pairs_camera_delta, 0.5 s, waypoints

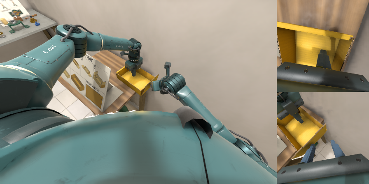R 107 -39 601, -13 -3 99, 98 -18 12, 52. L -32 -122 734, -5 60 80, 71 -55 45, 0. Base. Head 22 56. Camera 554, 0 -56 -83

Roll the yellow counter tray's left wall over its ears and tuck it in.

R: position x=-13 y=-5 z=-2 rotation rx=-9.6 ry=+10.7 rz=+14.9 | L: position x=-1 y=+9 z=+9 rotation rx=-0.4 ry=-0.1 rz=+0.0 | base forward=+0 left=+0 turn_left=+0.0
